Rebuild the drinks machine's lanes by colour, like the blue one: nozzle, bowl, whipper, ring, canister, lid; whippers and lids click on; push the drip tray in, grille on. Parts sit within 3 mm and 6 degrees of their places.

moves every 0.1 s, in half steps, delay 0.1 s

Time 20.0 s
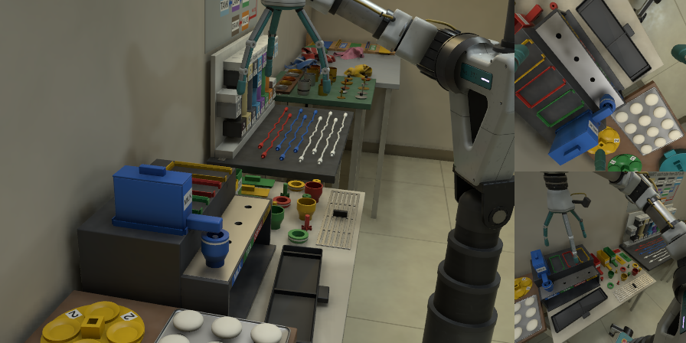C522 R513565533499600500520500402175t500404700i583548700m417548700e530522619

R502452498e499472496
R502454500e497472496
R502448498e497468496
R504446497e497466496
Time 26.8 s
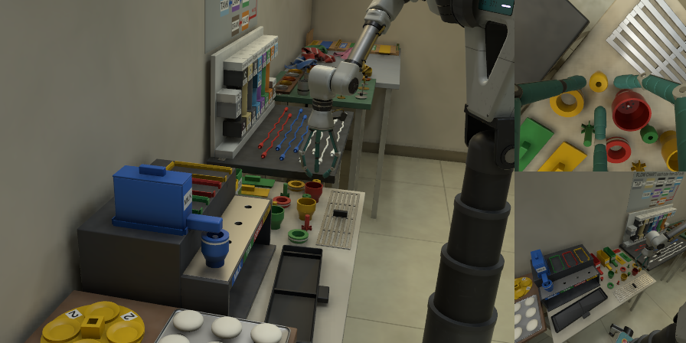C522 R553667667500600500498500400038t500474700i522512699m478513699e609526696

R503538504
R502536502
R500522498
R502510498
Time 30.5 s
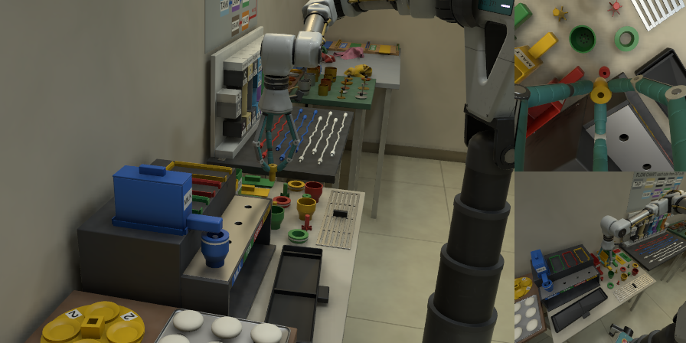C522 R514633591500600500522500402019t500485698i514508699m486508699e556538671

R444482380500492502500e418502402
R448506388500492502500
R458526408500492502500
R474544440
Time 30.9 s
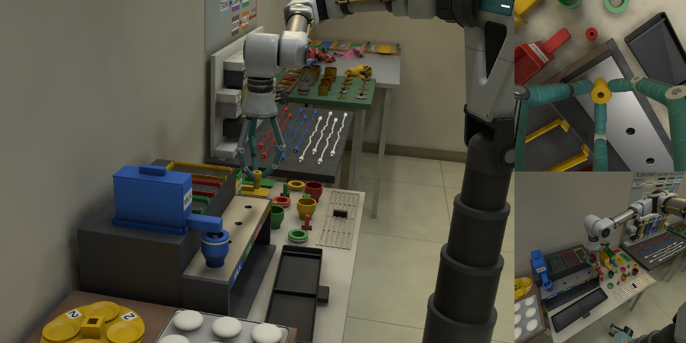C522 R504631572500600500527500404019t500485698i514508699m486508699e541539655

R488542468
R498526488498498500500
R501510496
hold
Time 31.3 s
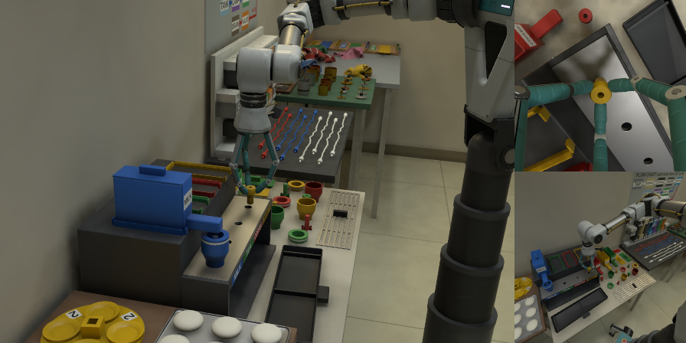C522 R501638566500600500529500404019t500485698i514508699m486508699e537542647

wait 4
R504498499
hold
hold
R502498500500500502500
R498500498496500503500
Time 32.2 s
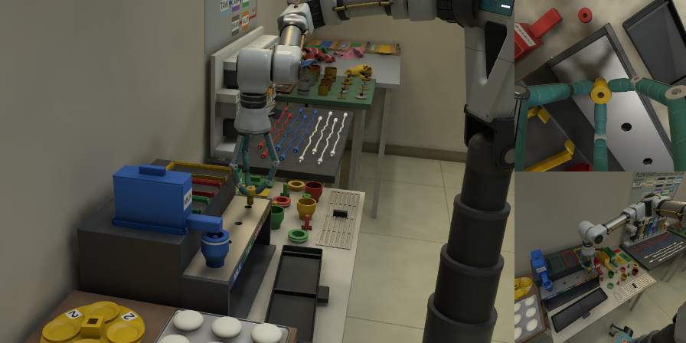C522 R501638566500600500529500404019t500485698i514508699m486508699e537543648

R498504498494500503500
R498508498
R502510498
R502512498
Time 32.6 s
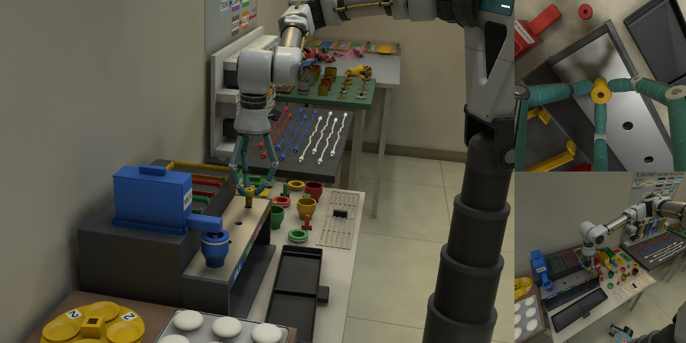C522 R501639566498600497529498404019t500485698i514508699m486508699e538543649

R504512497
R502512498
R502512498
R502512498t500515495i477487490m523486490
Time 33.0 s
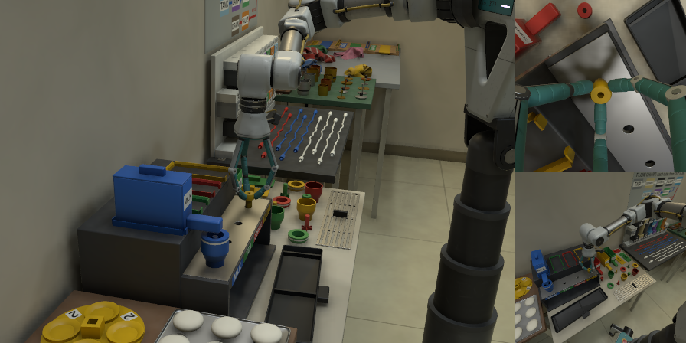C522 R500641566498600497529498404019t500485698i514508699m486508699e538545649

R504512499
R504512499
R504512499500500502500
R502512498
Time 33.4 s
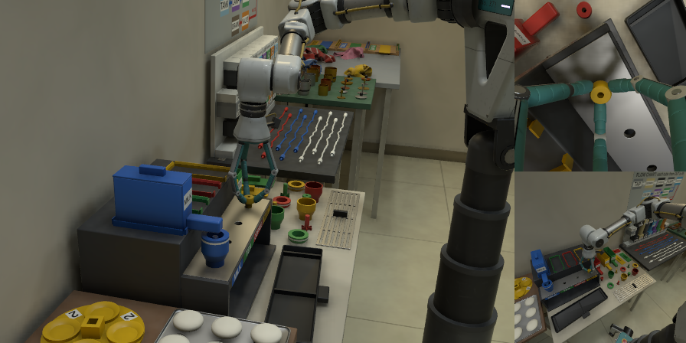C522 R501644566498600497529498404019t500484698i514508699m486508699e538546648

R502512500
R502512500
R502510500
hold
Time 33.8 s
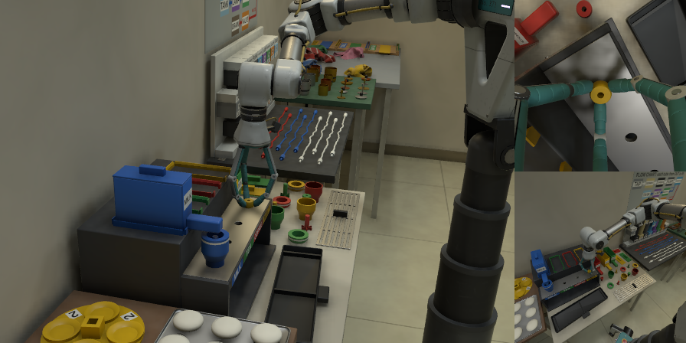C522 R500646566498600497529498404019t500485698i514508698m486508699e538547648

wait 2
Rt500508498i488493496m512493496
Rt500499500i500500501m500500501
Ri501500500m499500500
Rt500499500i501501500m499501500
Rt500498500i501501499m499501499
Rt500497500i502501500m498501500
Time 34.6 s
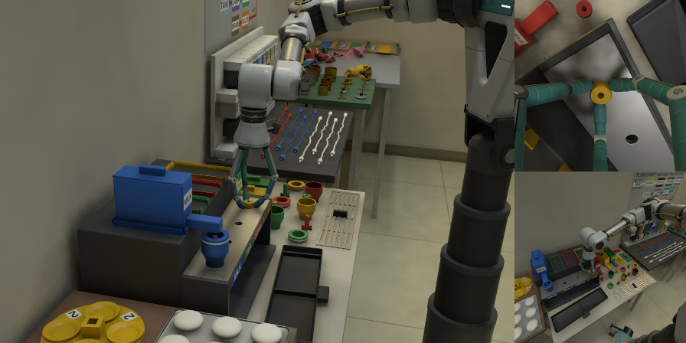C522 R500647566498600497529498404024t500483698i516510699m483509699e538547648

Rt500493500i506503500m494503500
Rt500494501i508504501
Ri508504501
Rt500498501i507503501
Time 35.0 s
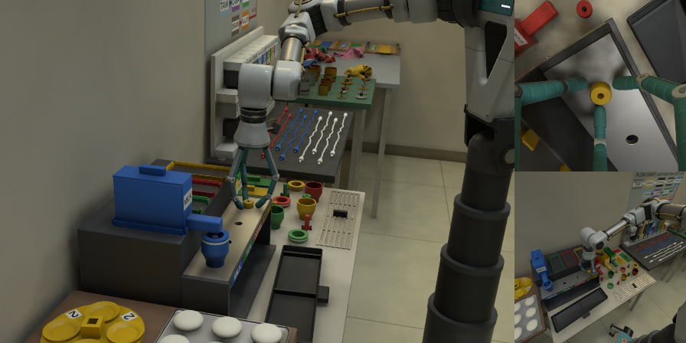C522 R500647566498600497529498404036t500476699i521512699m478512699e538548648

R504488499t500498501i505502501
R504466499t500497501
R513452516500498500500t500499500i500500501
R529450545i497499500e526468552
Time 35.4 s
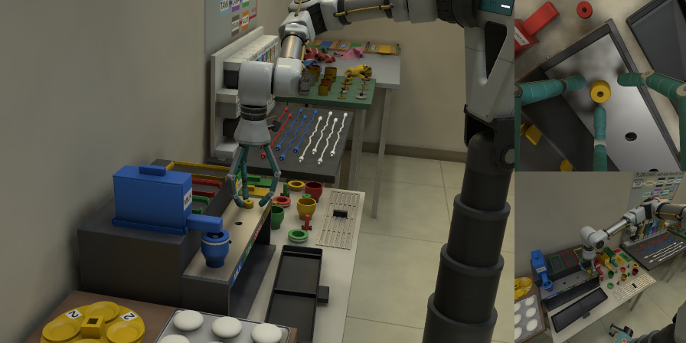C522 R501644566498600497529498404042t500474700i526515700m477513699e539547648

R547472574502496500500i496498500e545472575
R557498597
R563522606502496498500
R566534610
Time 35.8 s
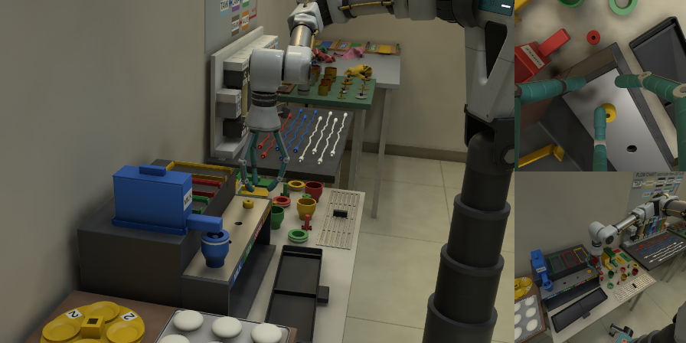C522 R508640579498600498531499405039t500474699i523513700m477513699e545542658

R566538610
R566538610502496500500
R566538610
R566538610502496500500
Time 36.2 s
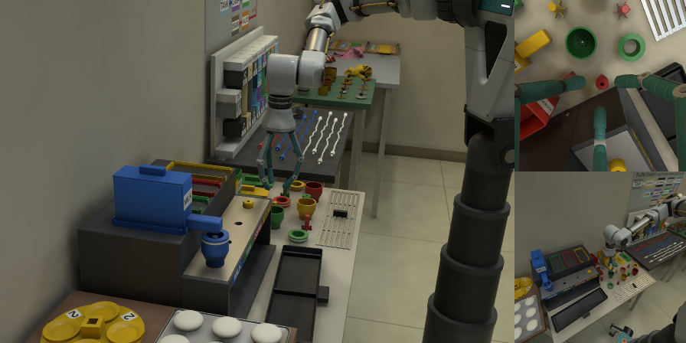C522 R518647597498600498533499406039t500474699i522513700m477513699e558542673

R568538609
R566538610502498500500
R566538610502496500500
R566538611
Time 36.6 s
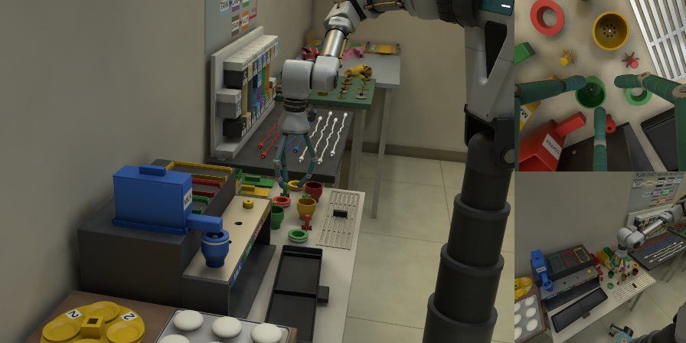C522 R530655618499600499534499406039t500474699i522513700m477513699e577540686

R564540608502496500500
R563544604
R551546586502498500500
R536548560502498500500
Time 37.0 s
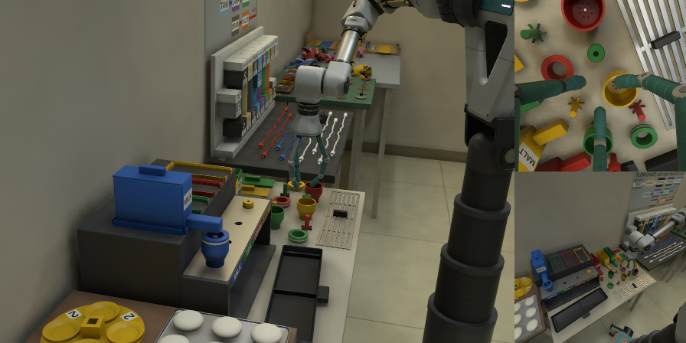C522 R540662635499600499536500407039t500474699i522513700m477513699e590536691

R523538534
R511524514
hold
hold
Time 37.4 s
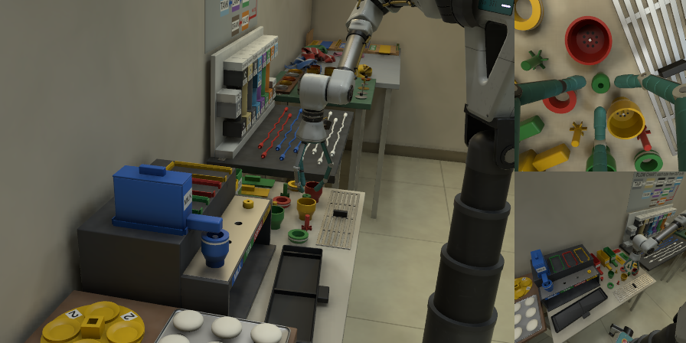C522 R543667640499600500537500407039t500474699i522513700m477513699e591536692

hold
hold
R502512498
R502528498
R502536498
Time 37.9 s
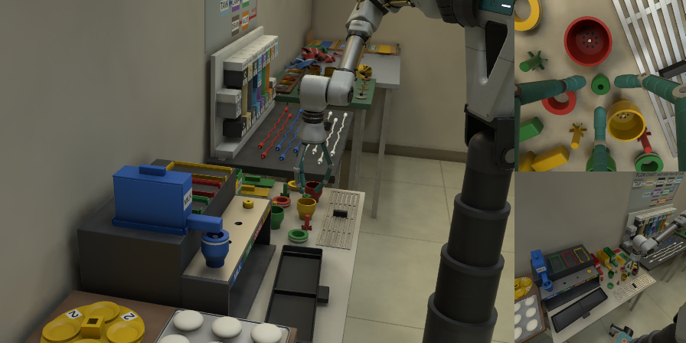C522 R543669640499600500537500407039t500474699i522513700m477513699e591536691

R502534498
hold
R502510498
hold
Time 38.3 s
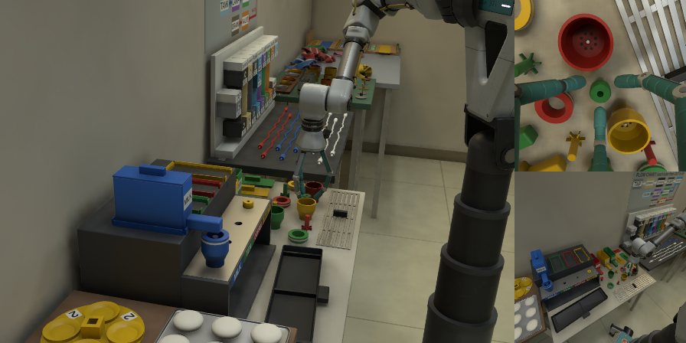C522 R543674639500600500537500407039t500474699i522513700m477513699e588539690

hold
hold
Rt500503500i497498500m502499500
Rt500508500i492495500m507496500
Rt500512500i490494500m510495500
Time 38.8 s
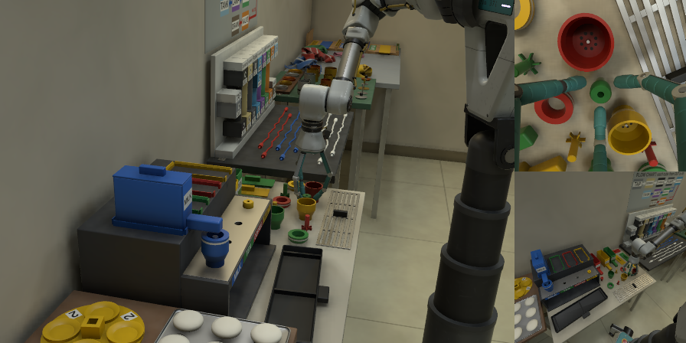C522 R543674639499600500537500407036t500476699i521512700m478512699e588539690

Rt500505500i495497499m509495500
Rm500501500
Rt500507498i490494496m508495497
Rt500515495i480489493m516490493
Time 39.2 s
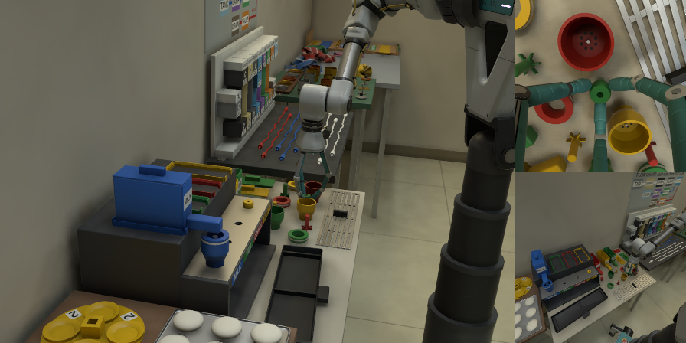C522 R543674639499600500537500407023t500482700i516509699m484509700e588539690

Rt500520492i475486489m524486489
Rt500519493i476486490
Ri477485490m525487490
Rt500517494
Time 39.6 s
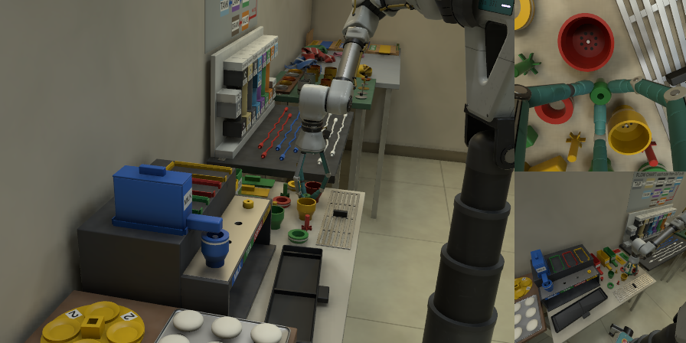C522 R543674640499600500537500407019t500485698i513509699m485509699e588539690

hold
hold
R502474498
R501446496
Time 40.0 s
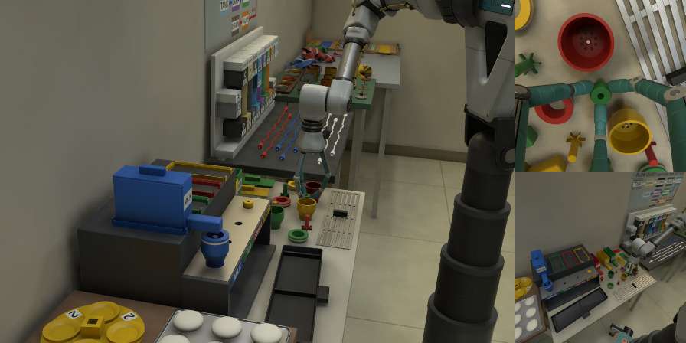C522 R543674639499600500537500407019t500485698i513508699m485509699e588539690

R497412486
R493392475500502500500
R483384452
R475390434
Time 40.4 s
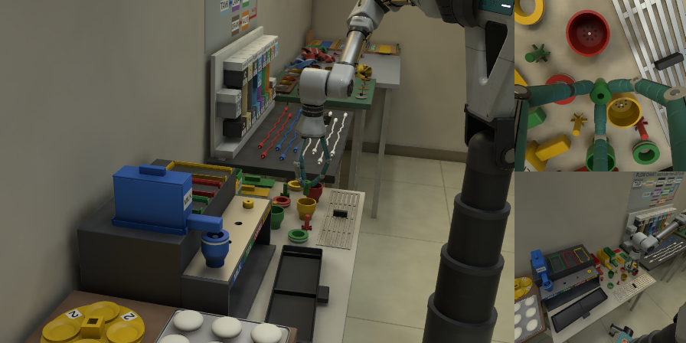C522 R542660637499600500536500407019t500485698i513508699m485509699e592535692

R464406409
R457426394502502498500e430512477
R453442383e405516461
R448454380e395518451
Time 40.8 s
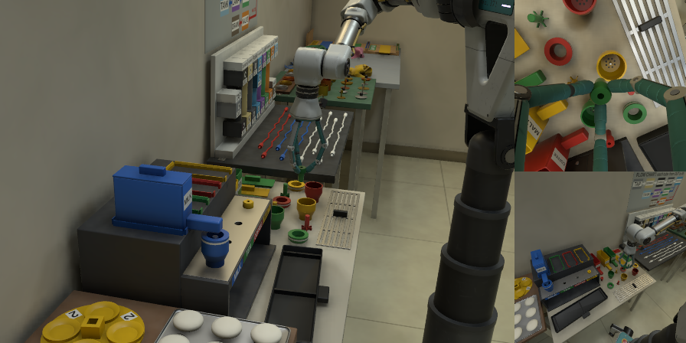C522 R535646623499600500535500406019t500485698i513508699m485509699e587535690

R449460375500502500500e393518443
R449464373
R449464373
R447464374500502500500
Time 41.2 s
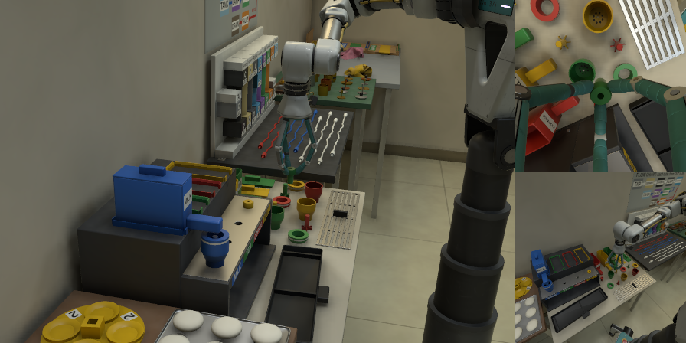C522 R526639603500600500534500406019t500485698i513508699m485509699e569538681

R449464373
R447464374
R449464373498502502500
R449466375e420496401
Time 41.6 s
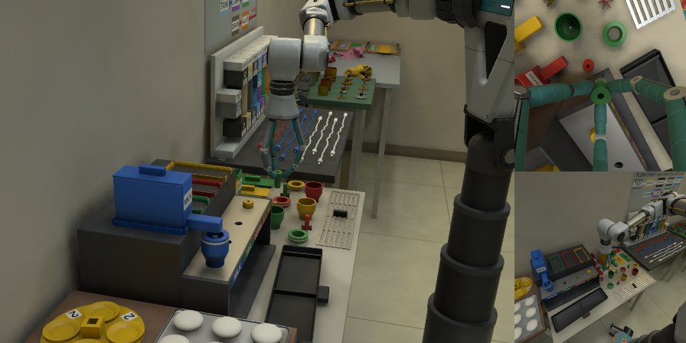C522 R517634582500600500533500406019t500485698i513508699m485509699e551540666

R449464373498504500500t500516495m525486489
R447464374
R449464373
R449464375500502502500
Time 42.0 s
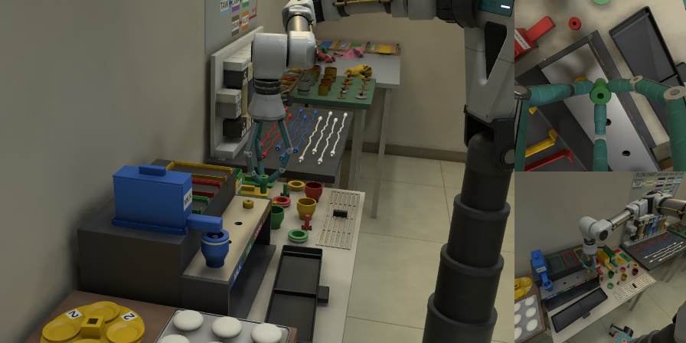C522 R506628559500600500532500405019t500485699i513508699m485509699e535540644

R449464375
R449468373500502502500
R449482373e464494377
R450502377498502502500
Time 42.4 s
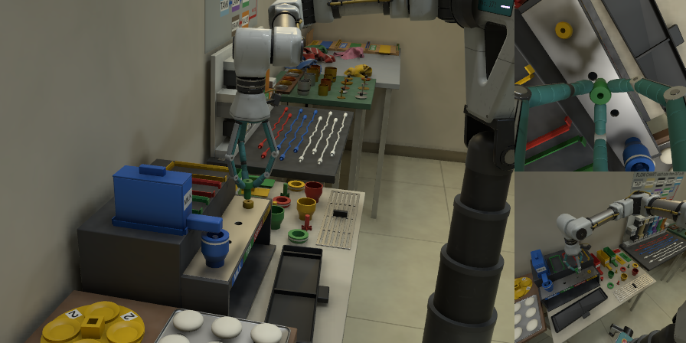C522 R499623541500600500531500405019t500485699i513508699m485509699e528539629

R457538394
R468568419498502502500
R482578448
R491570473
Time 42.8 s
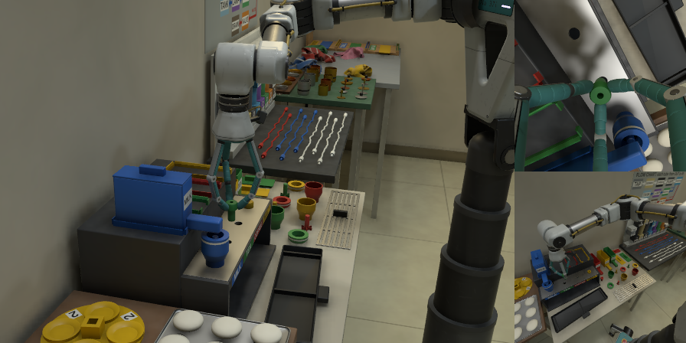C522 R491630524500600500530500405019t500485699i513508699m485509699e525542610

R498544490
R502522498500502500500
hold
hold
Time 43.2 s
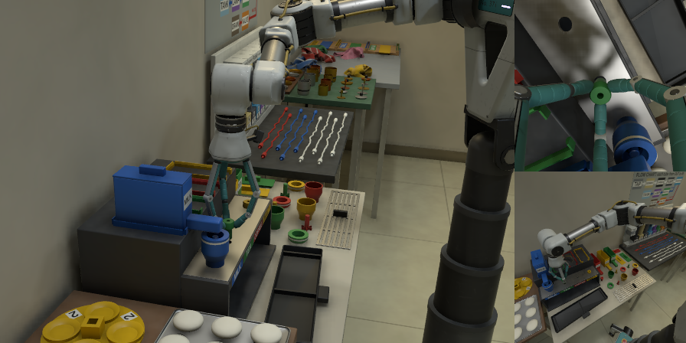C522 R490638522500600500529500404019t500485699i513508699m485509699e525547606

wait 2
R502500498
R499502496
R499506496
R502508498
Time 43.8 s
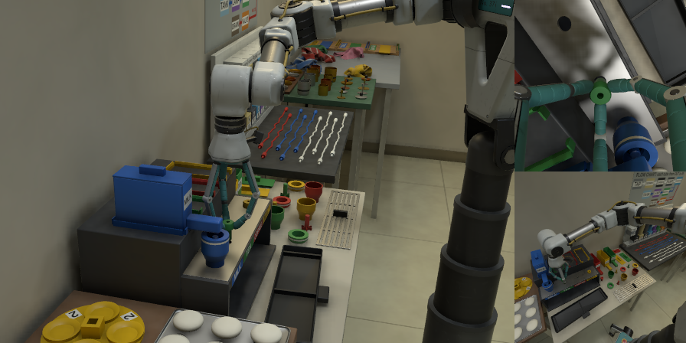C522 R490638522500600500529500404019t500485699i513508699m485509699e525547605

R502512498
R504512499
R504514499
R504512499
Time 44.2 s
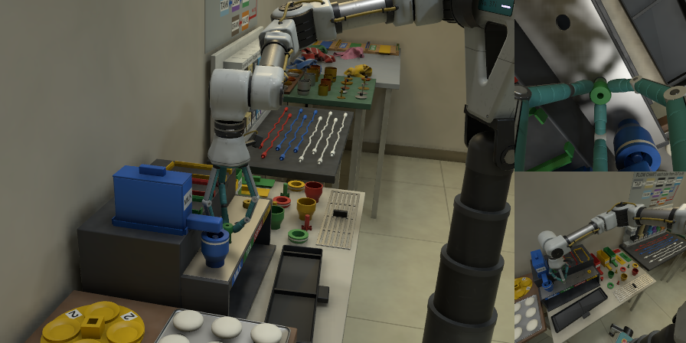C522 R490640522500600500529500404019t500485699i513508699m485509699e525548604

R502512500
R502512498
R502512498
R504512497
